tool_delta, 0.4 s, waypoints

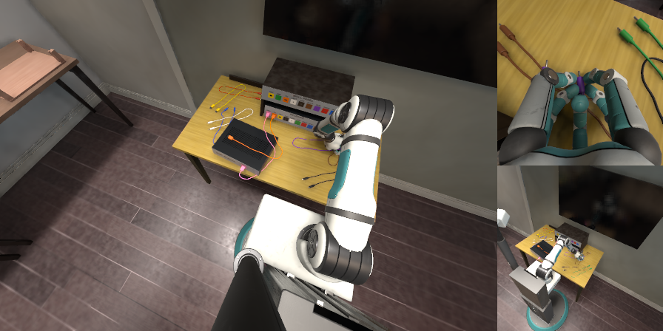R 553 864 512, 72 69 -3, -55 54 -63, 22, tips 0 -22 147, 21 -7 147, 10 9 146, 12 -17 93, -7 -5 143. Base. Camera 1637, 0 91 42, 100 0 0

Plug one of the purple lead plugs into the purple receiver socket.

R500501501500500500485t500500500i500500500m488489491r500500501l512511489 B500500500
